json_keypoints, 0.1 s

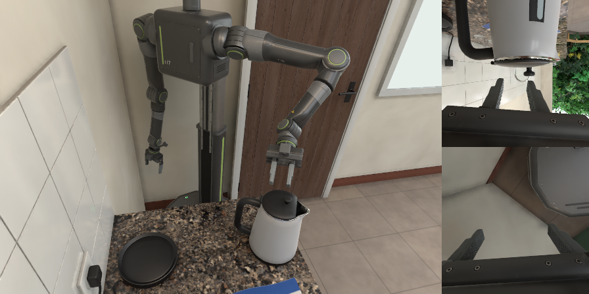R 88 -307 599, 10 -9 -99, 5 99 -9, 110. L 377 582 1152, 90 28 -33, -26 96 9, 39. Camera 993 743 1688, -70 -43 -57, -54 84 4
{"right": {"points": [75.7, -295.5, 718.3, 84.6, -371.4, 605.2, 91.1, -242.0, 593.6]}, "left": {"points": [268.3, 549.2, 1192.0, 368.8, 610.8, 1154.8, 384.2, 553.8, 1149.5]}}

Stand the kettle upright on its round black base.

{"right": {"points": [75.3, -296.2, 718.3, 84.3, -372.2, 605.3, 90.7, -242.9, 593.6]}, "left": {"points": [268.6, 501.2, 1187.8, 365.2, 579.1, 1154.6, 385.3, 491.5, 1134.8]}}
